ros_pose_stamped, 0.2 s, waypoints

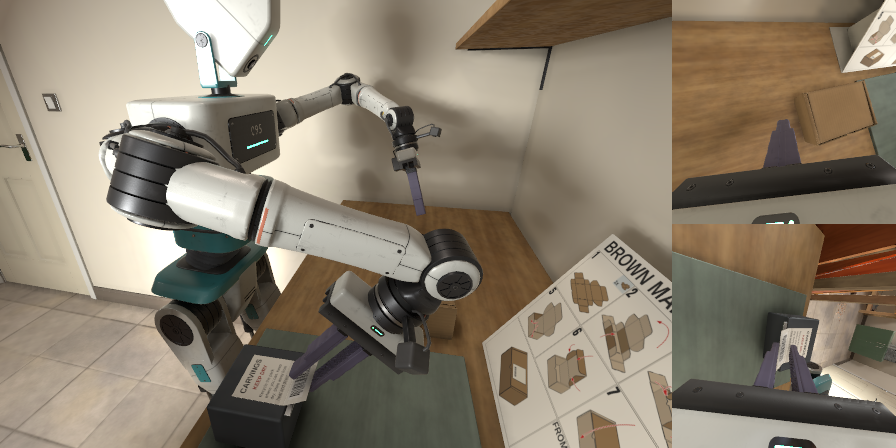R 403 -378 110, -64 -6 -77, -76 -7 64, 20. L 528 175 159, 31 -29 -90, -4 -95 29, 0. Base. Camera 540 -683 493, -26 87 -41, 96 28 -1
right_pose: {position: {x: 0.4026, y: -0.3781, z: 0.1105}, orientation: {x: 0.695, y: -0.633, z: -0.229, w: 0.252}}
right_gripper: {position: 0.0200}
left_pose: {position: {x: 0.5281, y: 0.1747, z: 0.1588}, orientation: {x: 0.976, y: 0.002, z: 0.159, w: 0.150}}
left_gripper: {position: 0.0000}
base: {forward: 0.0000, left: 0.0000, turn_left: 0.000}

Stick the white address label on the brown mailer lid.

right_pose: {position: {x: 0.4021, y: -0.3779, z: 0.1092}, orientation: {x: 0.695, y: -0.633, z: -0.231, w: 0.252}}
right_gripper: {position: 0.0000}
left_pose: {position: {x: 0.5278, y: 0.1742, z: 0.1592}, orientation: {x: 0.976, y: 0.003, z: 0.159, w: 0.151}}
left_gripper: {position: 0.0002}
base: {forward: 0.0003, left: 0.0001, turn_left: 0.000}
